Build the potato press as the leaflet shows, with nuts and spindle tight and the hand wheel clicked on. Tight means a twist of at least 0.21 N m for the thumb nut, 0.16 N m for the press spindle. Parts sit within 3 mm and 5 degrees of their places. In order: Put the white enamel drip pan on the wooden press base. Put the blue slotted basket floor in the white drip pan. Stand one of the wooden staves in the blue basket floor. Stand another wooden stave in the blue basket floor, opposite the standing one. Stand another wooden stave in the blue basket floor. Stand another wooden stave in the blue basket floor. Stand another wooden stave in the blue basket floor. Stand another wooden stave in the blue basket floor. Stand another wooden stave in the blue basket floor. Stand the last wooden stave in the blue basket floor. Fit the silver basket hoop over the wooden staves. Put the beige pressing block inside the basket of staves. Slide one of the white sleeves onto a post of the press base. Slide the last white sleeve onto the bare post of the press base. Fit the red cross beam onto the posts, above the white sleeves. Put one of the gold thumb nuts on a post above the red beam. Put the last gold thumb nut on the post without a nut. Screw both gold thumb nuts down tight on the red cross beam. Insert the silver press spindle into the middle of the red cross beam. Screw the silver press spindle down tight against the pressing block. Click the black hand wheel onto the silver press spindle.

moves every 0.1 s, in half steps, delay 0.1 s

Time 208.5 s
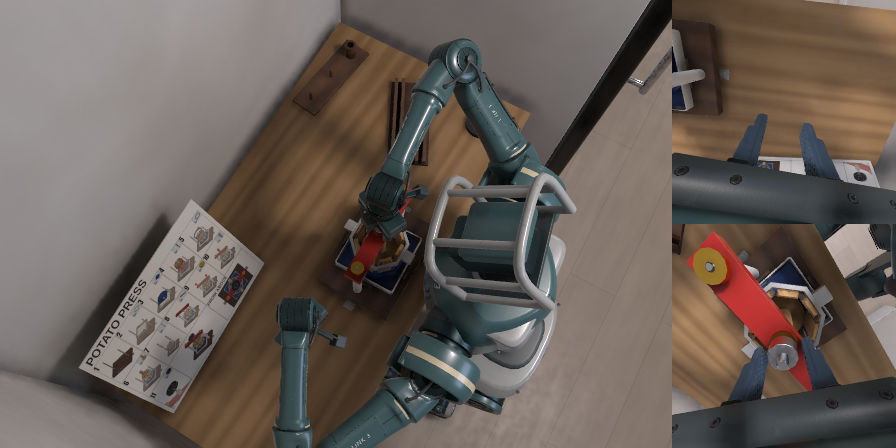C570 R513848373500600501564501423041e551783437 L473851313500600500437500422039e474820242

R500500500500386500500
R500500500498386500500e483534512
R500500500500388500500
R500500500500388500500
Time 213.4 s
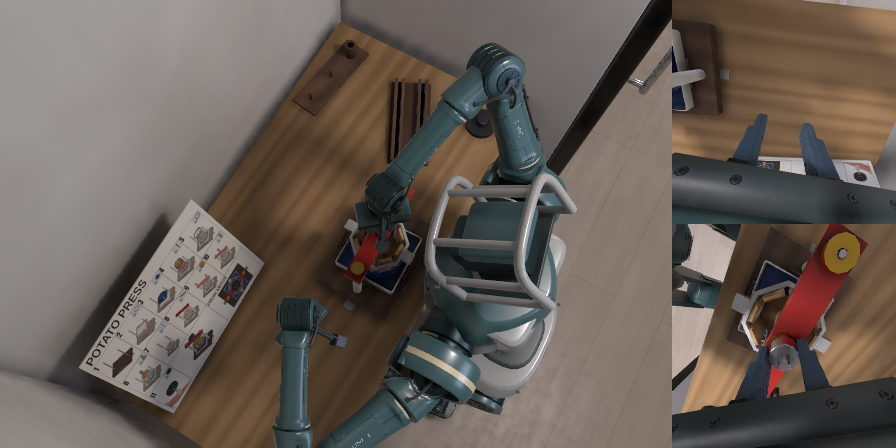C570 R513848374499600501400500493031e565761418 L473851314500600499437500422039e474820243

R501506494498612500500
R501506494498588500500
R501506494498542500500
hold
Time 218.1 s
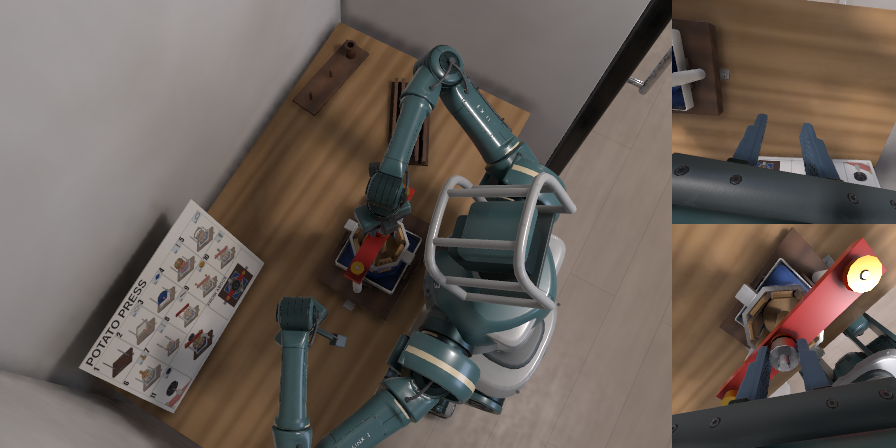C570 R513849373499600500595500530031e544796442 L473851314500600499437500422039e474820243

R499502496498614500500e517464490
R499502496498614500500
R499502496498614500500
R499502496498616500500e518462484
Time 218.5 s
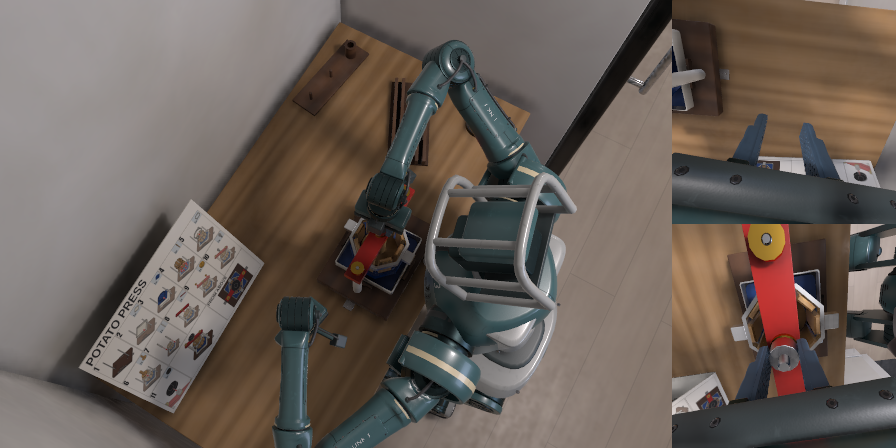C570 R514849373500600501584501446031e548788440 L473851314500600499437500422039e474820243

R499502496498614500500
R499502496498614500500
R499502496498614500500
R499502496498616500500e523460473
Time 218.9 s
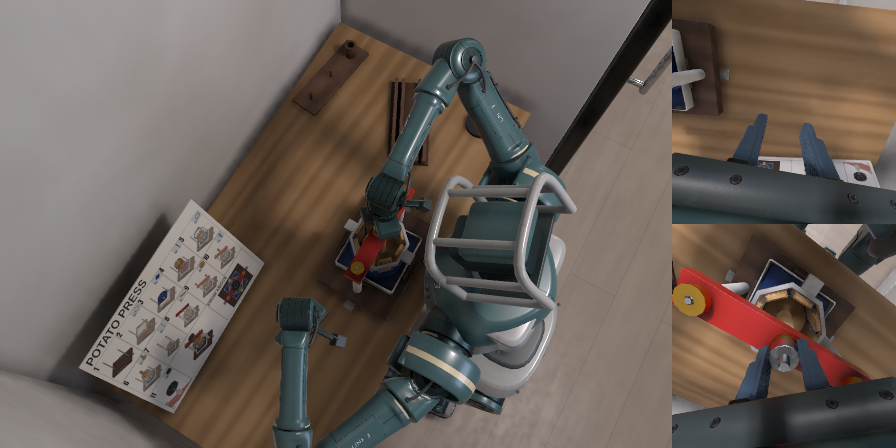C570 R514849373500600501514501401031e552780436 L473851314500600499437500422039e474820243

R499504496498616500500
R499504496498614500500
R499504496498614500500
R499504496500614500500
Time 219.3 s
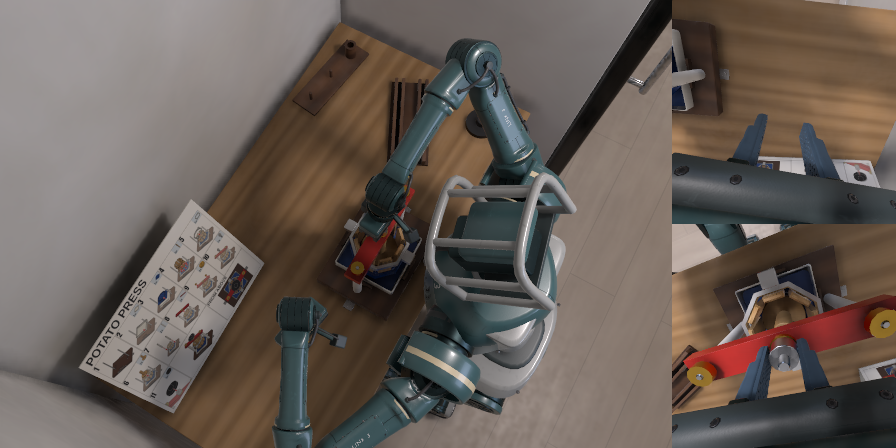C570 R514849373500600501433500426031e557771430 L473851314500600499437500422039e474820243

R499504496500614500500e526458453
R499504496500616500500
R499506496500614500500
R501506496500614500500
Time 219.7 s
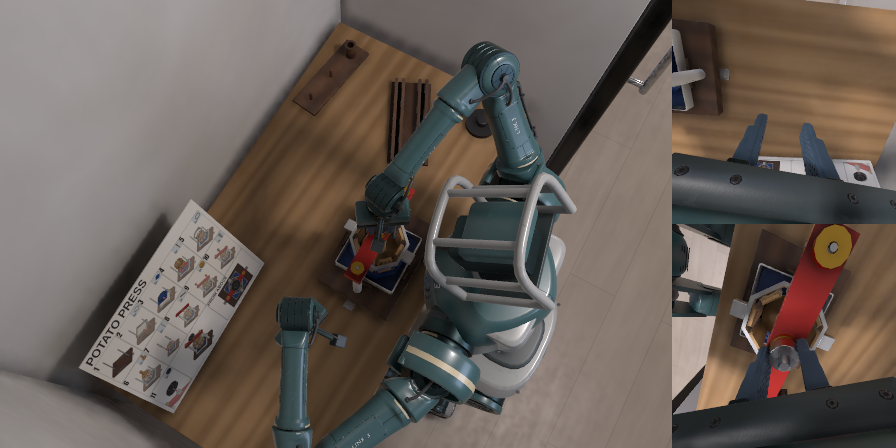C570 R513849373500600501400500504031e563763420 L473851314500600499437500422039e474820243

R501506496500606500500
R501506494500568500500
hold
hold
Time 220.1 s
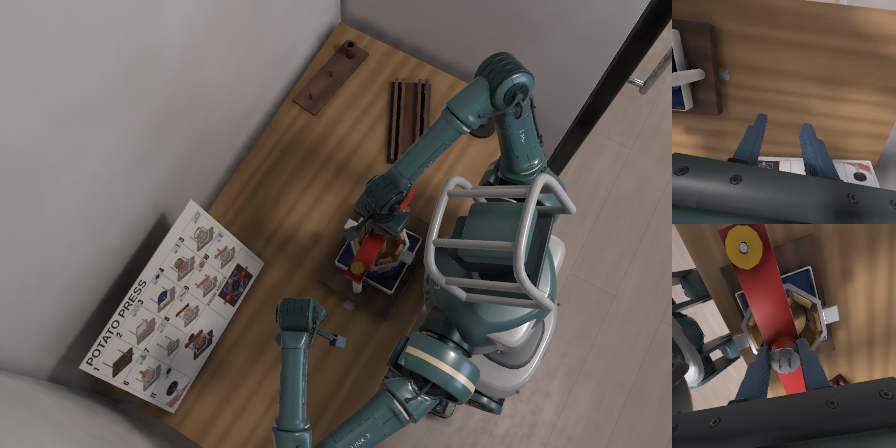C570 R513849373499600501420499560031e567757410 L473851313500600500437500422039e474820243

hold
R504506499499502498510
hold
R502502500500502500500
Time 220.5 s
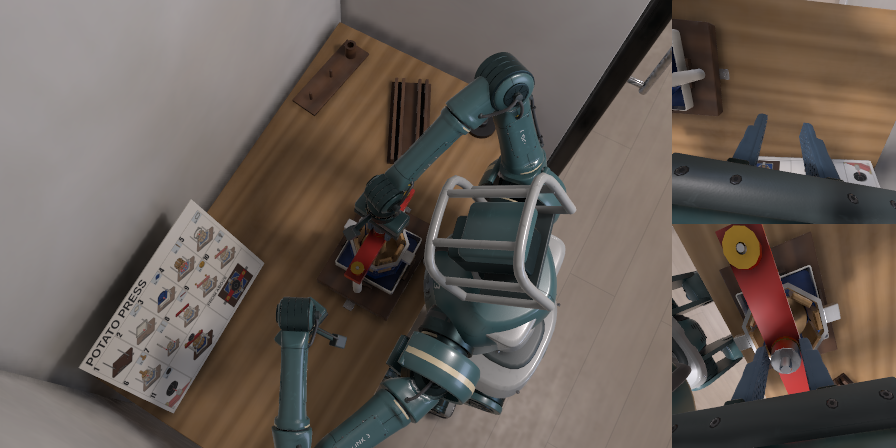C570 R513850373500600500421500561040e567757410 L473851313500600500437500422039e474820243

hold
R500496498
R500482498
R500462500
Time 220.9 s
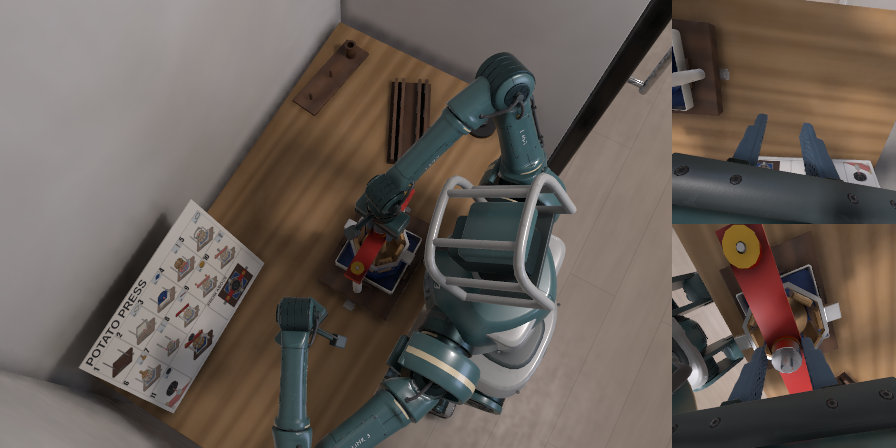C570 R513849373499600500421499561041e568757410 L473851313500600500437500422039e474820243

R500448500
R503442503500500500511
R518448521
R533460543
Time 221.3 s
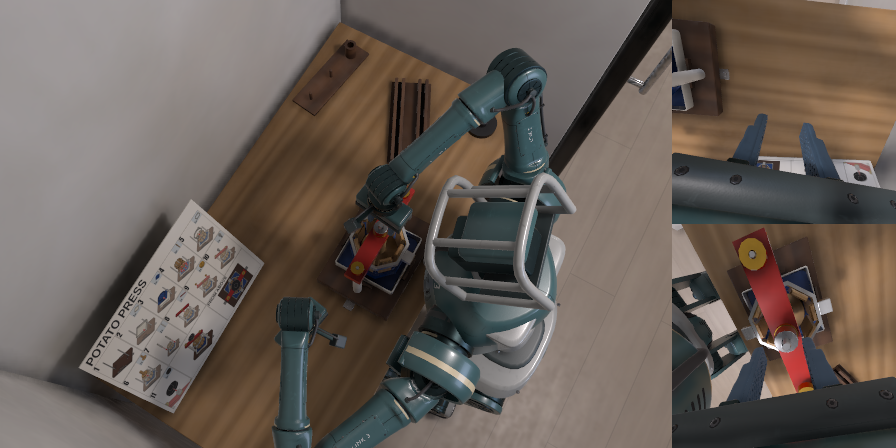C570 R514838374499600500421499561047e573756411 L473851313500600500437500422039e474820243

R550492566e553518571
R561524581e552538597
R565538588e553560614
R567540586e556578617
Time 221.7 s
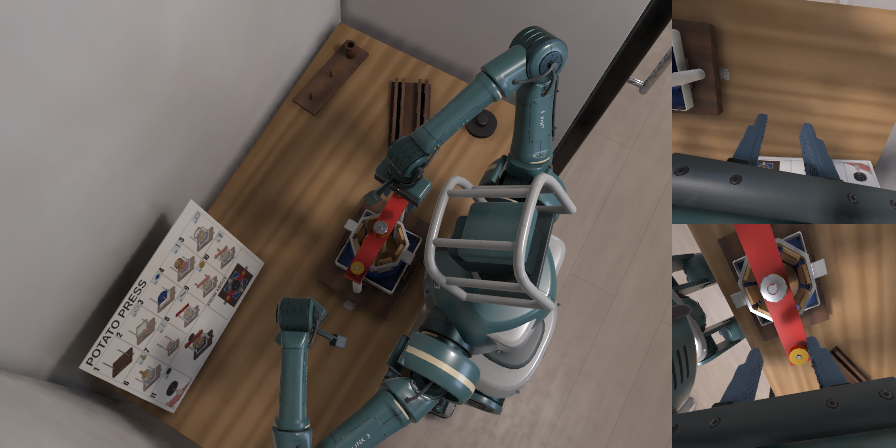C570 R526838389499600500421500561052e585760426 L473851313500600500437500422039e474820243

R567538586e561596612
R567538588502498500500e570614601
R565538588e579626583
R565538586e583636564
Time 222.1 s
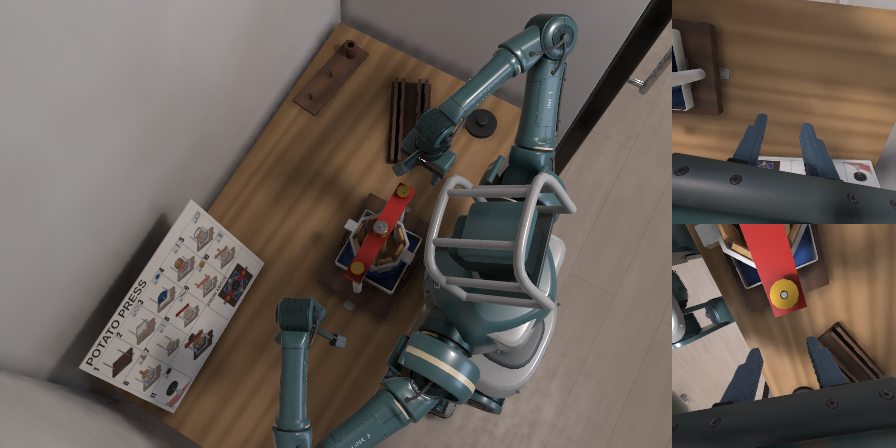C570 R541847408499600499421500561052e599781451 L473851314500600500437500422039e474820242

R567538588e589646542
R567538588
R567538588
R567538588
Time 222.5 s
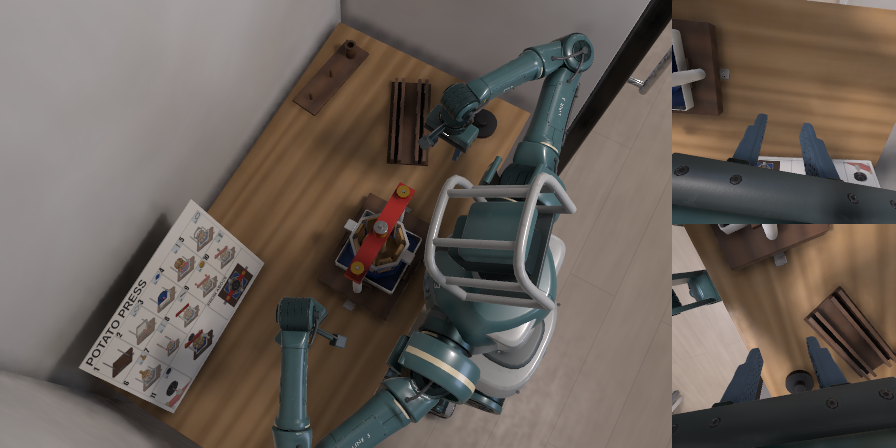C570 R555855427499600499421500561052e619813460 L473851314500600500437500422039e474820242

R567540588e580620458
R567538586502502500500e576590442
R567538586e573554436
R567538588e571522435
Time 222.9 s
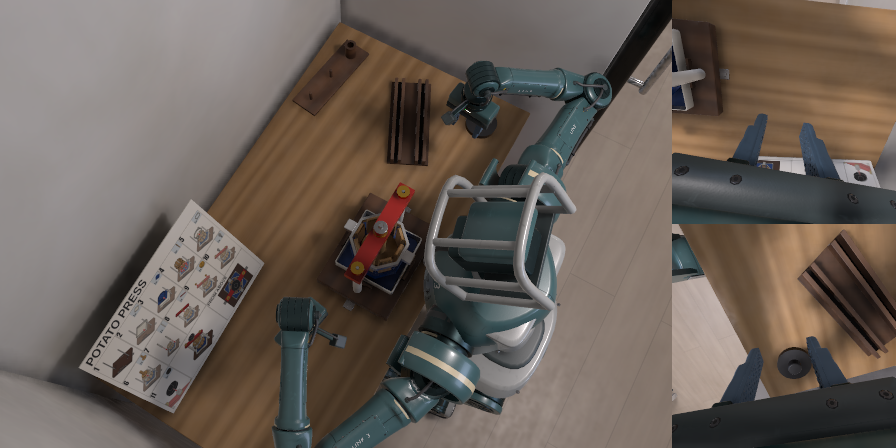C570 R570864445499600499421500562052e637839451 L473851314500600500437500422039e474820243

R564542586e562496441
R559550580e554476447
R546562565e541464459
R530572544e526476471
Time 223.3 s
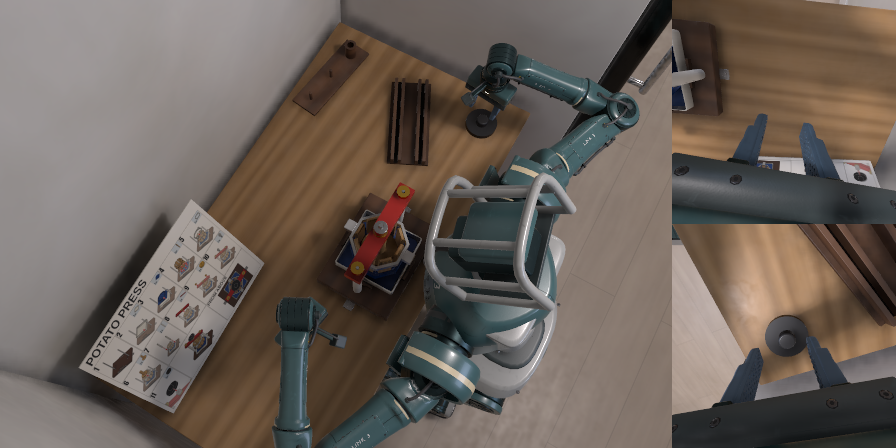C570 R584874463499600499421500562052e651840438 L473851313500600500437500422039e474820243

R515572524
R505560512
R501534504
hold
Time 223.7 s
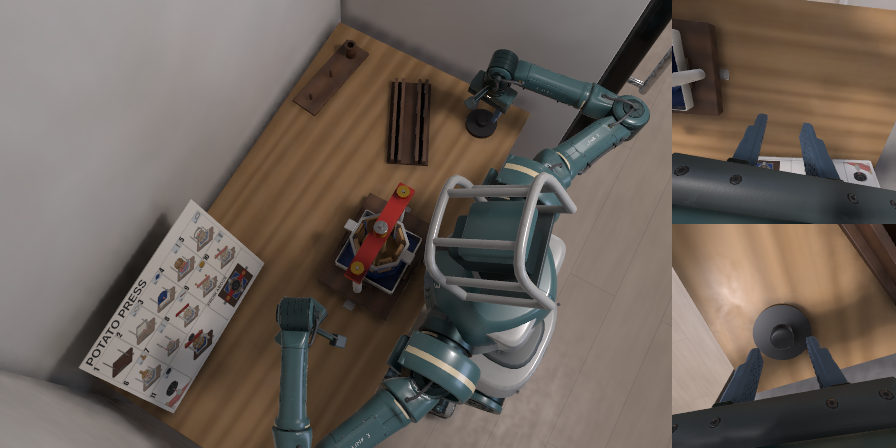C570 R587889467500600499421500561052e655837434 L473851314500600500437500423039e474820242

hold
R498500500
R498502500
R500512498
R501520496
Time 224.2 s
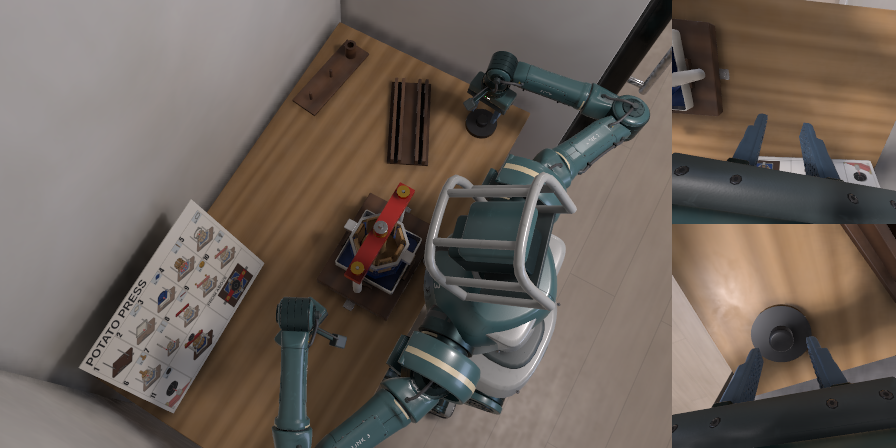C570 R587890467500600500421500561052e655836434 L473851313500600500437500422039e474820242

R501526496500502498500
R500530498
R500530500
R500528500
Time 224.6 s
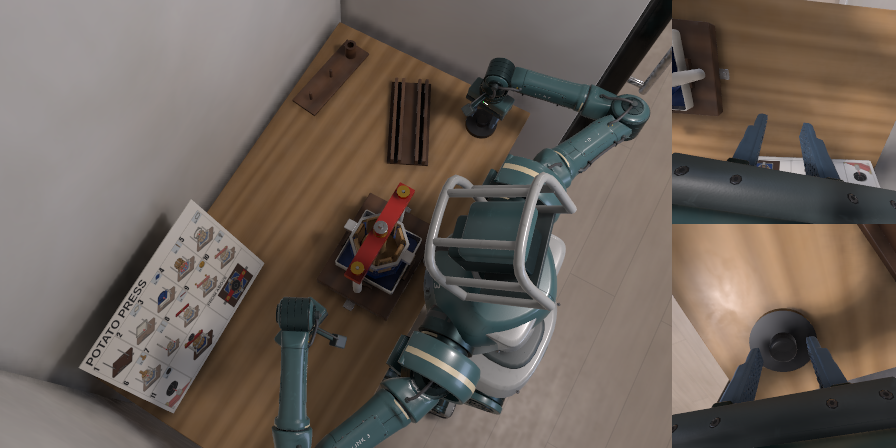C570 R587896466501600500421501562052e655836434 L473851313500600500437500422039e474820242

R500516500
R500504500500500500460
R500500500500500500460
R500500500500500500460
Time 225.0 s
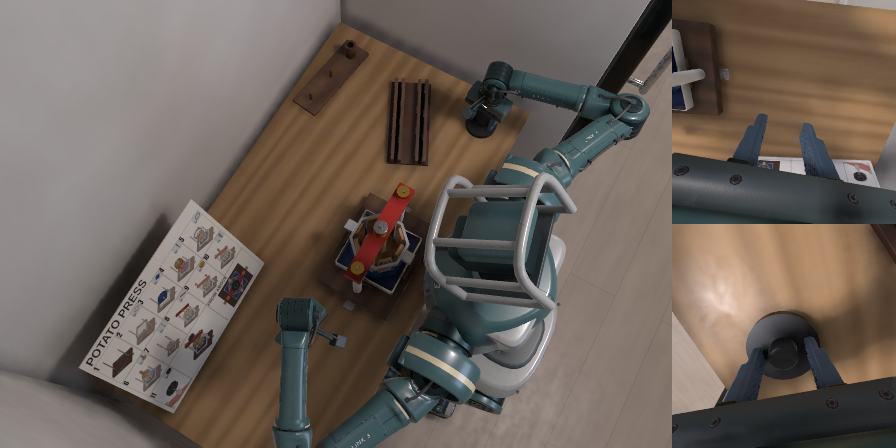C570 R587899466501600500421501562043e655835434 L473851313500600500437500422039e474820242

R500500500500500500462
hold
hold
R500496500
R500476500e503506497
